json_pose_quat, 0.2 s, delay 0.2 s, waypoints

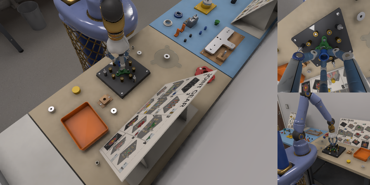R 353 -150 942, 6 0 -100, 85 52 5, 22, tips 0 -18 146, 17 9 146, -17 9 146. Base. Camera 716 -445 1517, -30 36 -88, 73 68 3
{"arm": {"position": [0.353, -0.150, 0.942], "rotation": [0.029, 0.490, 0.871, 0.014], "gripper": 0.022, "thumb": [0.000, -0.018, 0.146], "index": [0.017, 0.009, 0.146], "middle": [-0.017, 0.009, 0.146]}, "base": [0.000, 0.000, 0.000]}

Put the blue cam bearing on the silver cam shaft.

{"arm": {"position": [0.353, -0.151, 0.926], "rotation": [0.035, 0.490, 0.870, 0.026], "gripper": 0.007, "thumb": [0.000, -0.003, 0.138], "index": [-0.003, -0.001, 0.135], "middle": [0.002, -0.002, 0.134]}}
